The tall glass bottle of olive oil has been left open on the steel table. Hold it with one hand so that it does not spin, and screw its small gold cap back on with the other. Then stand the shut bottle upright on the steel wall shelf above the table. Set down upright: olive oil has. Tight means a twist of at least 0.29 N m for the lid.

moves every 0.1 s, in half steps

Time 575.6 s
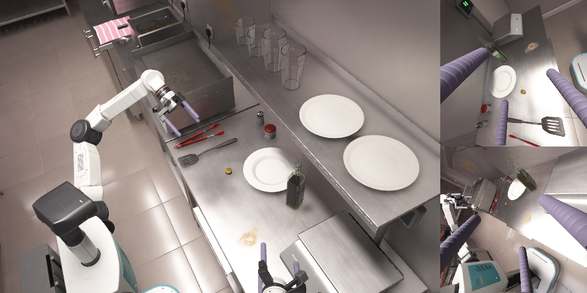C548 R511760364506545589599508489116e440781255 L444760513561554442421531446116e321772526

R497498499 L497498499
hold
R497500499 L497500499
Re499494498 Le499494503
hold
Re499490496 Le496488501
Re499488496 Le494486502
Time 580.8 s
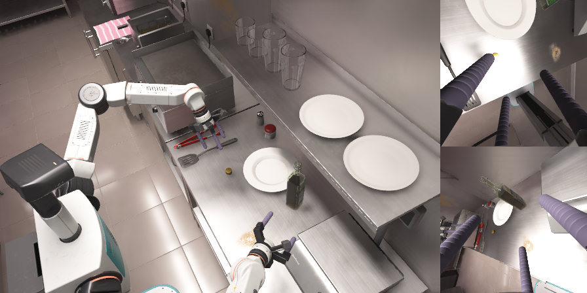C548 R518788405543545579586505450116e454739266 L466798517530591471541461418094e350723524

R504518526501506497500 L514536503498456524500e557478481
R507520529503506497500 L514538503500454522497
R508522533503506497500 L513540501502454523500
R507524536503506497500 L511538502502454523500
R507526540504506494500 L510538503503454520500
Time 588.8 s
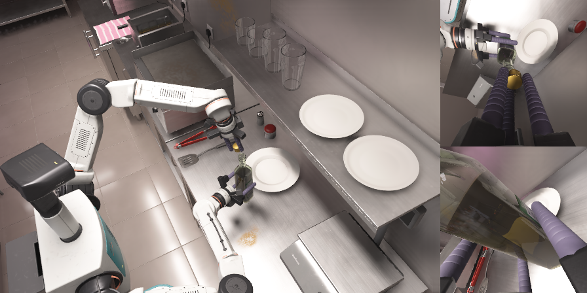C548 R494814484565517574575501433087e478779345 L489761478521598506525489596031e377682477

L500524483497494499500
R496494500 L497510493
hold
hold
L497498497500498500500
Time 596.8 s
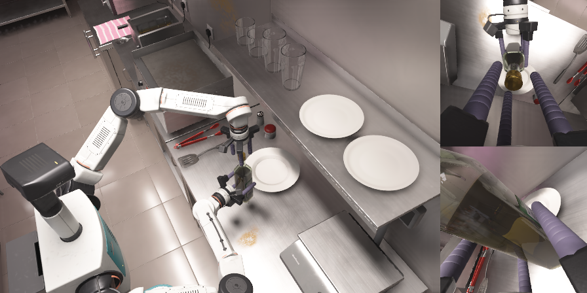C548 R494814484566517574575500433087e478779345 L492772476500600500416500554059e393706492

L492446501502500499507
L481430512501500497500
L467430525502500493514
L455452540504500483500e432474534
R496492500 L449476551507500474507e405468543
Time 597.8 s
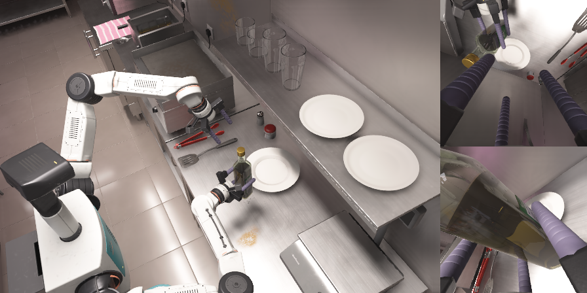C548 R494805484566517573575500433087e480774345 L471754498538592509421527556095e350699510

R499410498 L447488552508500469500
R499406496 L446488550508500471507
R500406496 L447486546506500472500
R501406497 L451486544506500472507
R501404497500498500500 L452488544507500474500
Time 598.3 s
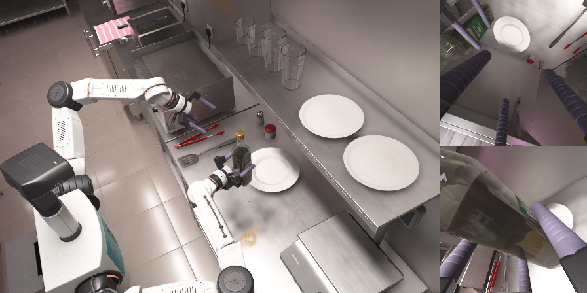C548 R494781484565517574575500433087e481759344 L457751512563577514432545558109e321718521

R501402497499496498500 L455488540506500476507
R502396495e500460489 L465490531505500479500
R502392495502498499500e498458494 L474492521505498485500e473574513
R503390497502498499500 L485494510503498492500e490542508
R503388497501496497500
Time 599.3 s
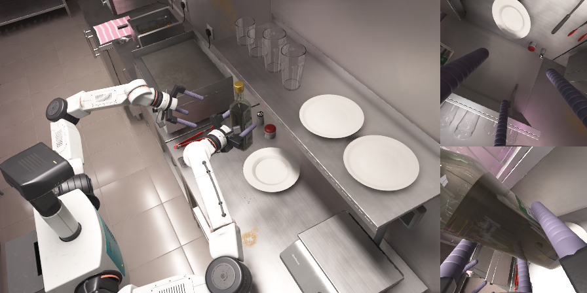C548 R496725485561517577578501438087e478732341 L448749521575564517441553560116e309740526

R500390496499498498500
R502388495502496499500
R502390495e484468515
R502390495501498497500
R505392496501498497500
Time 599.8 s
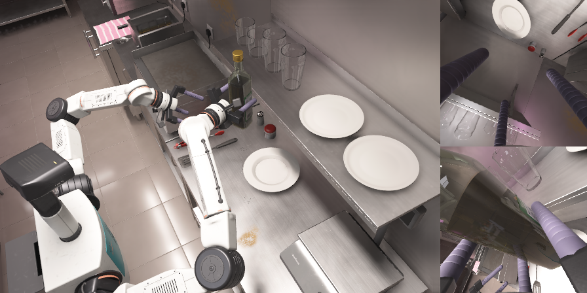C548 R497696485559517579580500440087e473720343 L449750521575564517440553560116e309740526

R516392496501496497500
R529400498
R553418499502498499500
R575440501502498499500
R595468502500498500500
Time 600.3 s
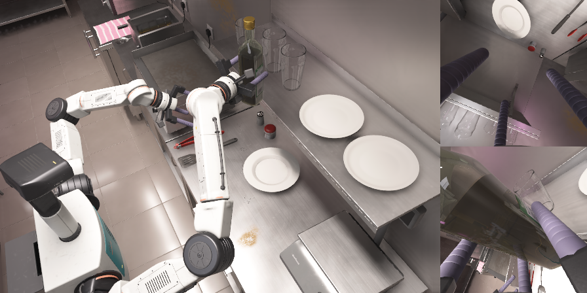C548 R509673487556517581582500443087e468712350 L448749521575564517441553560116e309740526

R601492502502498499500
R594506501
R581512499
R559520499
R535530497
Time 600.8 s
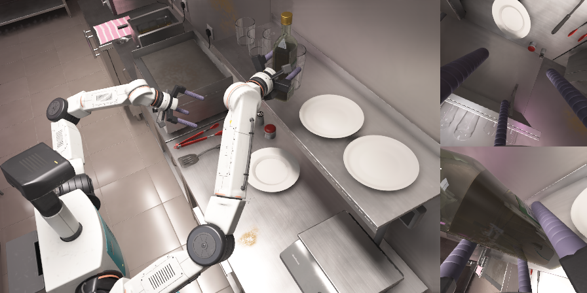C548 R533675488555517581583501444087e468717358 L449750521575564517440553560116e309740526

R516530496499500498500
R504522494
R500510494
hold
R496494495
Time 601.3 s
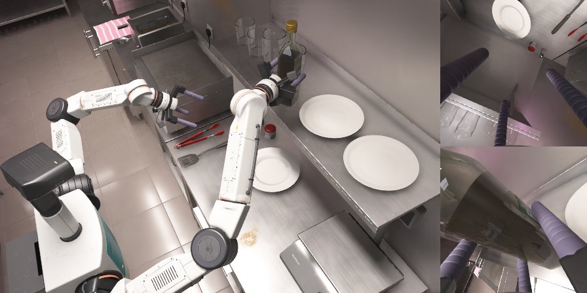C548 R536681488555517581583500444087e470720357 L449749521575564517440553560116e309740526

hold
hold
hold
R496494491 L498496494
R498494488
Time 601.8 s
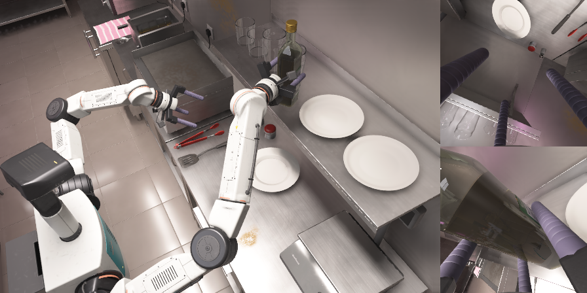C548 R536681489555517581583500444087e470720357 L449749521575564517440553560116e309740526

L498496494
hold
hold
hold
R496496495
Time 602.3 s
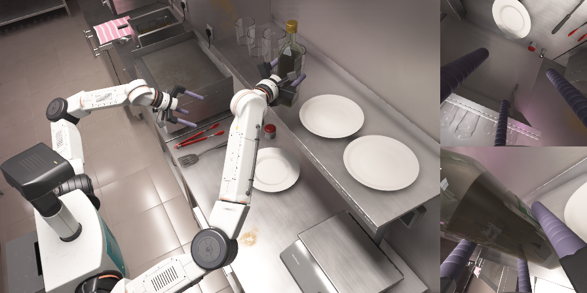C548 R536681488555517581583500444087e470720356 L449749521575564517440553560116e309740526

R495500493
R495504493
R498506494
R498506494
R496506495
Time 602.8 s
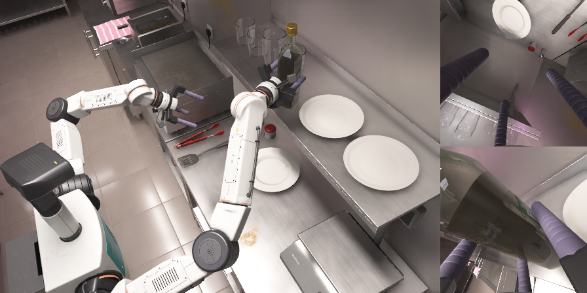C548 R536683488556517581583500444087e471721355 L449749521575564517440553560116e309740526

R494506496
R496506495
R497504493
R497504493
R498510494
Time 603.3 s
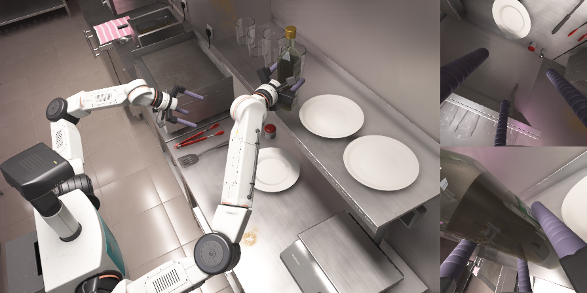C548 R535685488556516582583500444087e472723354 L448749521575564517441554560116e309740526

R499496496
hold
hold
hold
hold
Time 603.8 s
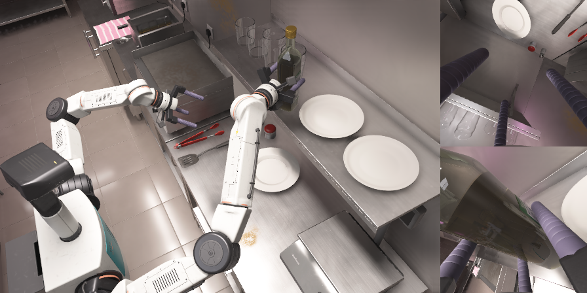C548 R536685488556517581583500444087e472722354 L449749521575564517440553560116e309740526

hold
R496498495500500500517
R493498494
R485498484
R479498467
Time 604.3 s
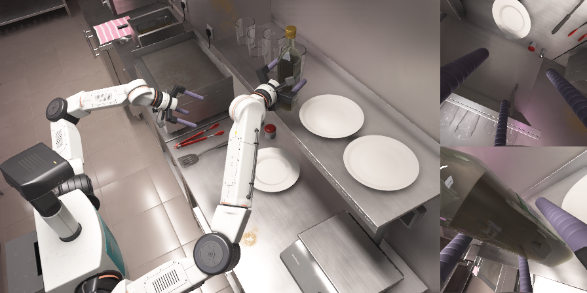C548 R534685487556517581583500444104e472722353 L448749521575564517441554560116e309740526

R467496448
R457496431499500503500
R447500415494500507500
R438506410486500509511
R439508414481500512500
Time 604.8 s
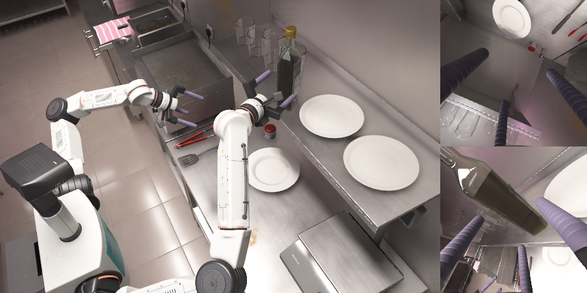C548 R522685468555522580582500443105e474720333 L449749520575564517441553560116e309740526

R446510424480498514500
R458512441483498513500
R471510458486500509500
R486506475
R494500489
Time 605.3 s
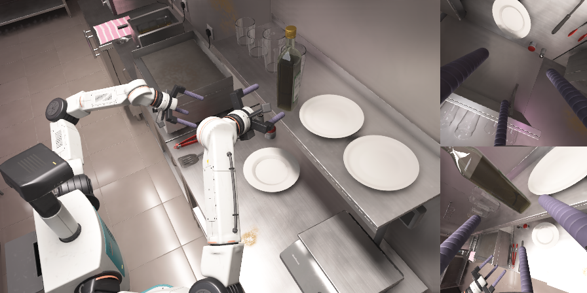C548 R512688455553537577582500443115e472716322 L449749521575564517441553560116e309740526

hold
hold
hold
hold
hold
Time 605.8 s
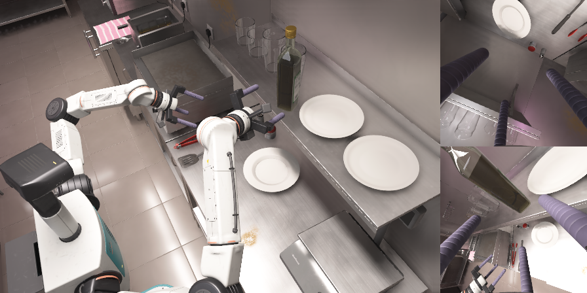C548 R512688455553537576582500443115e472716322 L449749521575564517441553560116e309740526

R499498498
hold
hold
hold
hold
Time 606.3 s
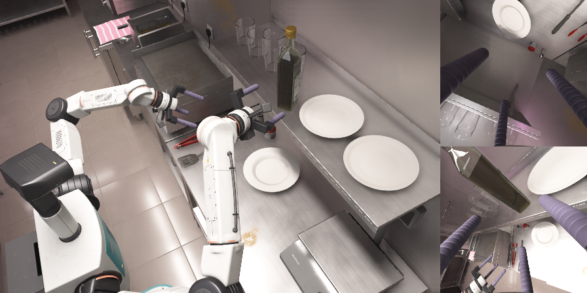C548 R512688455553537576582500443115e472716322 L449749521575564517441553560116e309740526

hold
hold
hold
hold
hold
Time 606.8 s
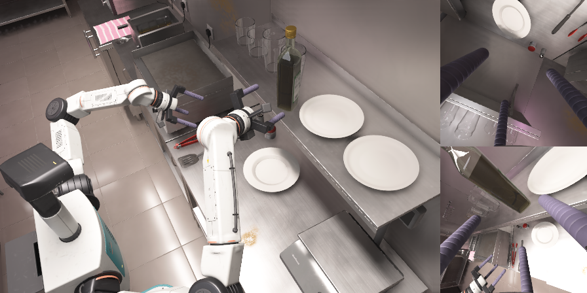C548 R512688455553537576582500443115e472716322 L449749521575564517441553560116e309740526

hold
hold
hold
hold
hold
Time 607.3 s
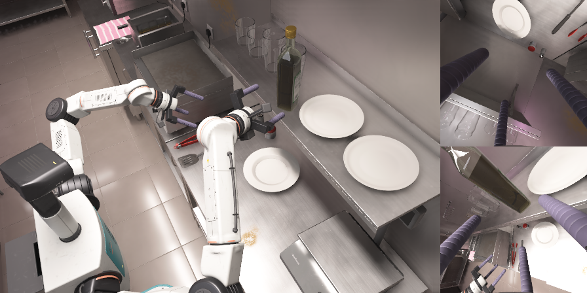C548 R512688455553537576582500443115e472716322 L449749521575564517441553560116e309740526

hold
hold
hold
hold
hold
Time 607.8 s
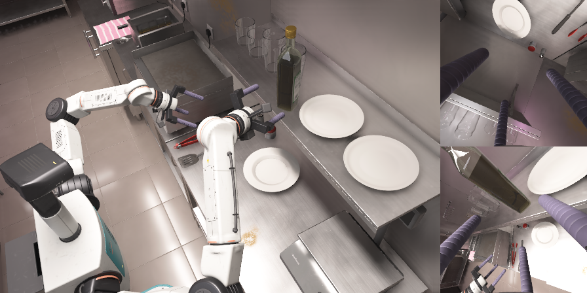C548 R512688455553537576582500443115e472716322 L449749521575564517441553560116e309740526

done
